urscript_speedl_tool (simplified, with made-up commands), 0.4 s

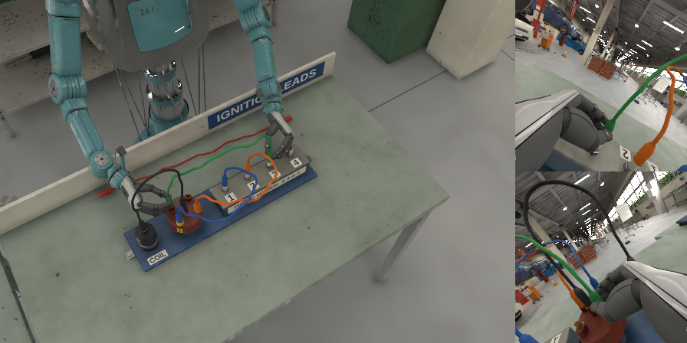R -245 1251 702, 96 27 5, 5 0 -100, 10, tips 14 38 123, 21 63 125, 4 63 125. L 64 1262 878, -44 34 -83, -89 -4 45, 8, tips 16 -36 123, 23 -60 127, 5 -59 125. Base. Camera 1390, 1 84 54, 100 -2 0

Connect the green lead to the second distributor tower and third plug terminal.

right: speedl(in_tool([0.000, 0.000, 0.000, 0.00, 0.00, 0.00]), a=5)
right: rq_move(214)
right: set_thumb([-0.019, -0.107, 0.062])
right: set_index([0.003, 0.072, 0.031])
right: set_middle([-0.002, 0.049, 0.019])
left: speedl(in_tool([0.000, 0.000, 0.000, 0.00, 0.00, 0.00]), a=5)
left: rq_move(216)
left: set_thumb([-0.017, 0.110, 0.062])
left: set_index([0.011, -0.096, 0.048])
left: set_middle([0.000, -0.046, 0.019])
set_base([0.000, 0.000, 0.000])
